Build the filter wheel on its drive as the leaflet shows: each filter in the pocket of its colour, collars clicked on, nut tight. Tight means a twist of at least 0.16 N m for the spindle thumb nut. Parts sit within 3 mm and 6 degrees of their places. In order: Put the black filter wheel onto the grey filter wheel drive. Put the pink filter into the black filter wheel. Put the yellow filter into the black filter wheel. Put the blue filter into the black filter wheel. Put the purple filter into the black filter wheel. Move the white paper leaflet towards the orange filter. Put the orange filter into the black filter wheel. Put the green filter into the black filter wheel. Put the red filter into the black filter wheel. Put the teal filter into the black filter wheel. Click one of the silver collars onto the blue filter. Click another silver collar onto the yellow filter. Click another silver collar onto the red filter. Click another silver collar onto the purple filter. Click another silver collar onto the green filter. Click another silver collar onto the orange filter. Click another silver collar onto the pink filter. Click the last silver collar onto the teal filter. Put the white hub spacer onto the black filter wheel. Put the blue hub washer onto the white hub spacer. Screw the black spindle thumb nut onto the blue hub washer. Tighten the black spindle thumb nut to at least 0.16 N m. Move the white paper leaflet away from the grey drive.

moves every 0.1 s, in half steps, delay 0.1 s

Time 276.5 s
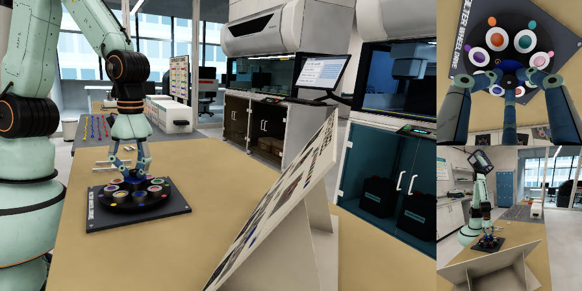C516 R448563400500600500596500529023t500481646i517510646m484511646e390443432

R500500500500616500500
R500498500501614498500
R500498500501614498500
R500500500500614500500
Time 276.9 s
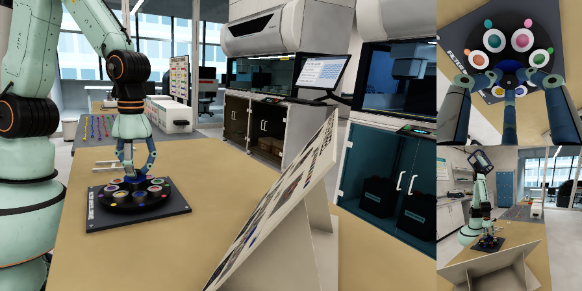C516 R449563400500600500583500445023t500481646i517510646m484511646e390443432

R500498500500616500500
R500498500500614500500
R500500500500616500500
R499498502501616498500
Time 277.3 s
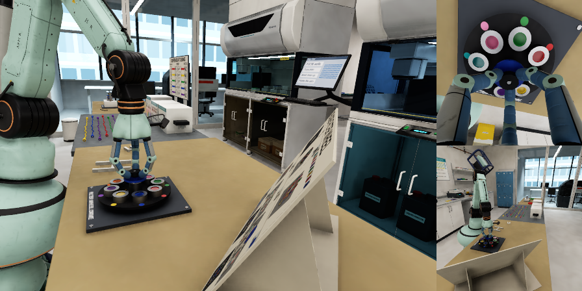C516 R449563400500600500511500401023t500481646i517510646m484511646e390443432

R499498502501616498500m515486490
R499500502500616500500
R499498502500614500500
R499498502500614500500
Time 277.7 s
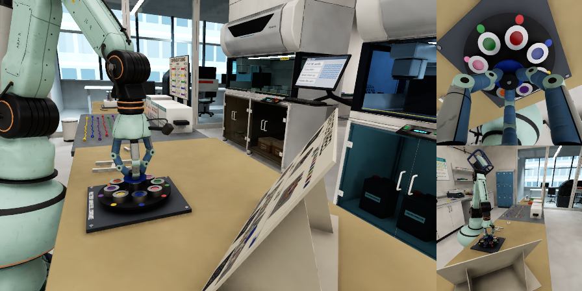C516 R449563400500600500431500428023t500481646i517510646m484511646e390443432

R499500502502616501500
R500500503502614501500
R502498501500606500500
R502498501500566500500
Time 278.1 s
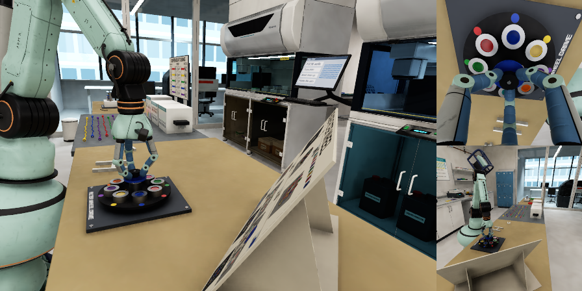C516 R448563400500600500400500506023t500481646i517510646m484511646e390443431

R500500503500524500500
hold
hold
R502498501500496500500t500511495i486492493m512490493
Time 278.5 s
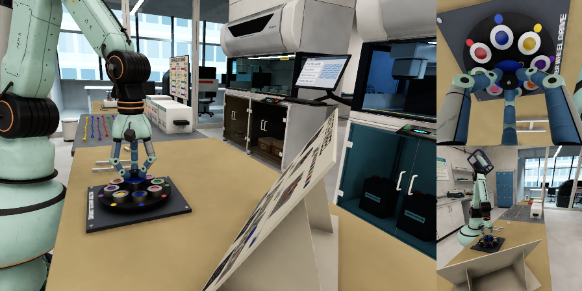C516 R448563400500600500403500526023t500481646i517510646m484510646e390443432

R502498501500492500500t500504499i495497498m504496498
R502500501500486500500t500499500i501500500m499500500
R502500501500474500500t500497500i502501500m497501500
R500500500500440500500t500495500i504502500m496502500
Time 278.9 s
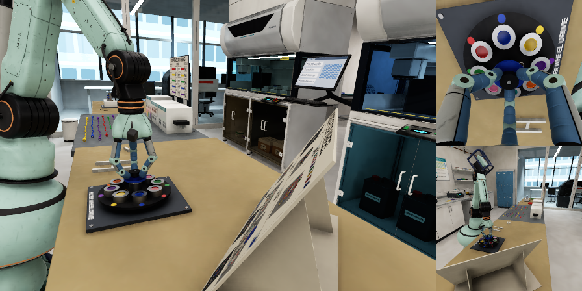C516 R448563400500600500402500518026t500479647i518511647m482511646e390443432

R500500500500408500500t500494500i504502500m495503500
R499500502500394500500t500496500m497502501
R500500500500390500500
R500500500500392500500m499500500
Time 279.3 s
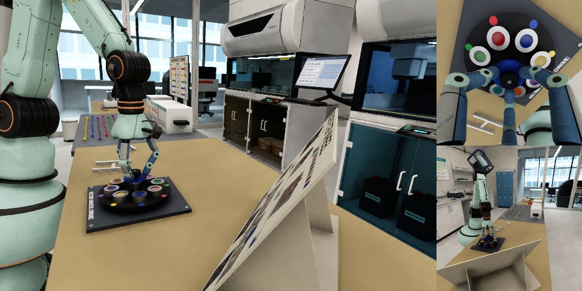C516 R448563400500600500413500451037t500474647i522513647m478514646e390443432

R500500500500392500500
R500500500500390500500
R500500500500390500500
R500500500500392500500
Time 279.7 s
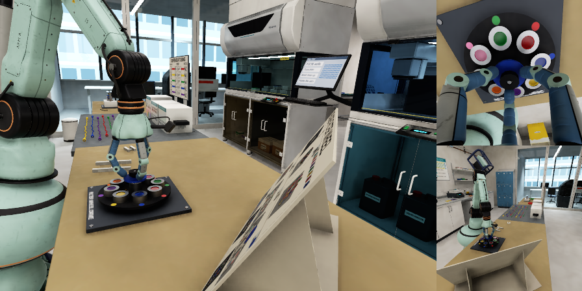C516 R448563400500600500477500403037t500473647i523513647m477513646e390443432

R500500500498390499500
R500500500498390499500
R500500500500390500500
R500500500500390500500
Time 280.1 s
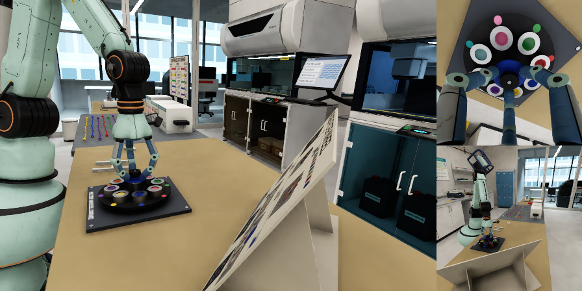C516 R448563400501600500557499418037t500473647i523513647m477513646e390443432

R500500500499392502500
R500500500499392502500
R500500500500390500500
R500500500500392500500
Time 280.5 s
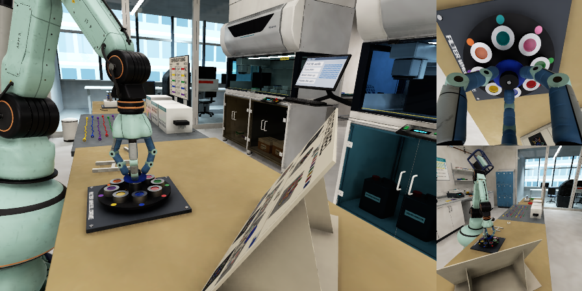C516 R448563400500600500599500487037t500473647i523513647m477513646e390443432

R500500500500390500500
R500500500499390502500
R500500500497398500500t500505500i496497500m504498500
R500500500500440500500
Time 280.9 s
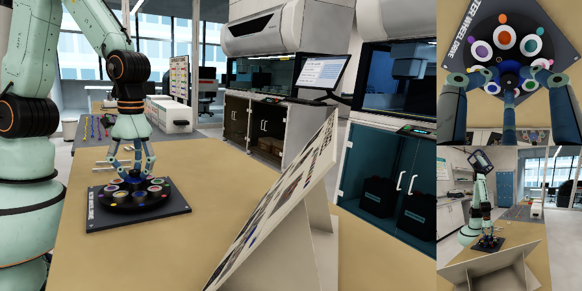C516 R448563400500600500577500564037t500474647i523513647m477513646e390443432

R500500500500484500500t500505500i496498500
R500500500500506500500t500505500i495498500m504498500
R500500500500518500500t500500499i495498500m504498500
R500500500500554500500i495497500
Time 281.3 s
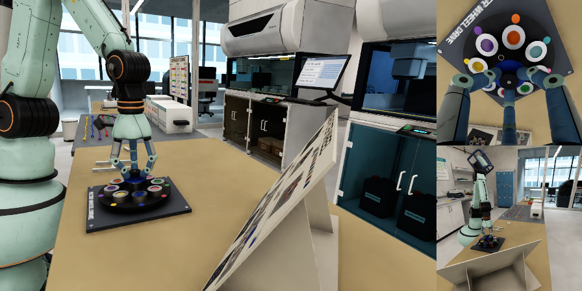C516 R448563400500600500568500574027t500479647i518510647m482511646e390443432

R500500500500590500500t500505498i495497497m503497498
R500502500500608500500t500511496i488494493m510493494
R501502498501610498500t500516494i481491489m517489490
R501500498501612498500t500515494i480491489m518488490
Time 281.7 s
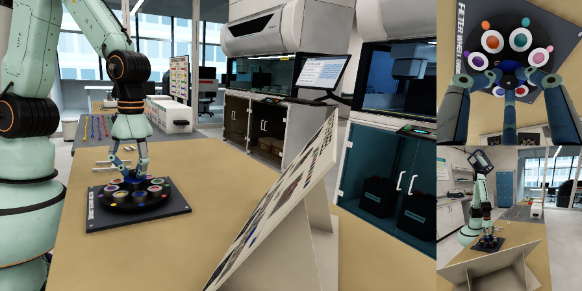C516 R448563401500600500599500515023t500480646i517508646m483511646e390443432

R501500498500612500500
R501500498500610500500
R500500500501610498500
R498500499501610498500
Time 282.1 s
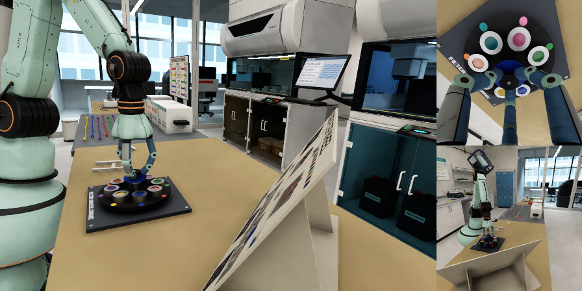C516 R449563401500600500577500436023t500481646i517507646m484512646e390443432

R498500499500610500500
R498500499500612500500
R498500499501610498500
R498500499501610498500t500514493i480493489
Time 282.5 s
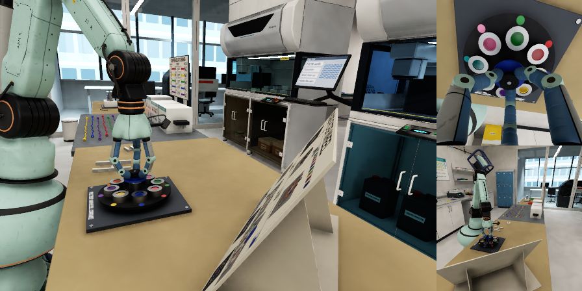C516 R449563400500600500504500400023t500481646i517507646m484512646e390443432

R498500499500612500500
R499500502502610501500
R499500502500610500500
R497500500500612500500
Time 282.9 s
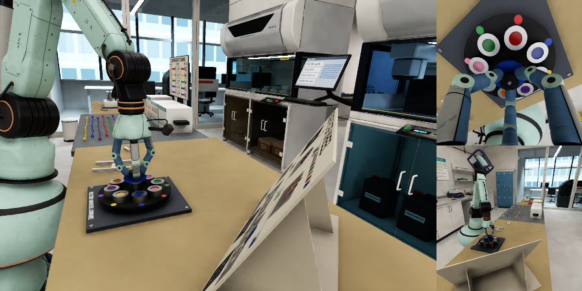C516 R449563400500600500428500431022t500482646i517508646m484512646e391443431

R499498502500610500500i479494490m516487490
R499500502500610500500
R499500502500602500500t500514493i478497490m514485490
R499498502500564500500
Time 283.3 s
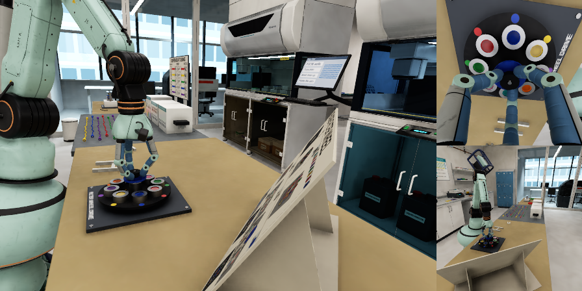C516 R449563400500600500400500506023t500482646i519504646m487515645e390443432

R500500500500492500500i475501489m510481491
Ri475502489
hold
hold
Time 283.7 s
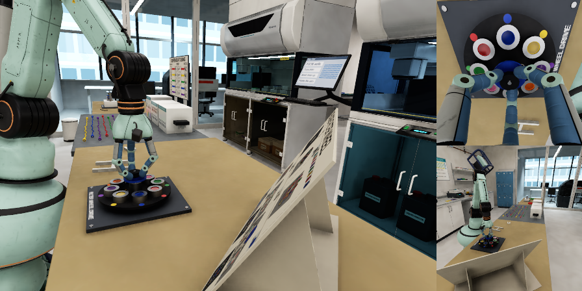C516 R449563400500600499401500511023t500482645i518506646m486514645e390443432

Ri476501490m512481491
Rt500512495i479501492m511484493
Rt500505498i492499497m505493497
Rt500499500i501500500m499500500
Rt500497500i502501500m498501500
Rt500496500i503503500m496502500
Rt500490500i507508500m490502500
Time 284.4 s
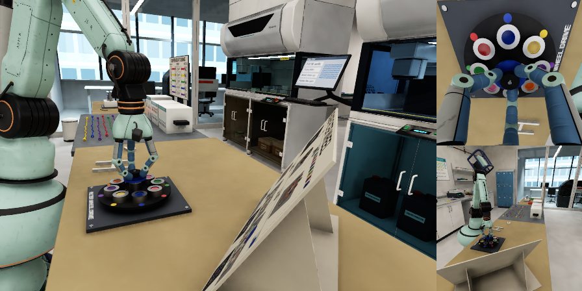C516 R449563400500600499401500511027t500480646i521506647m485515646e390443432

Ri507509500m491501501
Ri506509500m493499501
Ri504507500
R500486500t500500501i500501500
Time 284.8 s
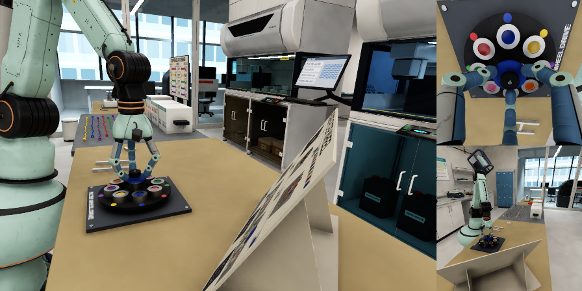C516 R449563400500600500401500511044t500470646i527514646m476516647e390443432

R500466500i498499500
R508448499500494500500i498498500
R523438499500486500500
R535442499500468500500i499499500
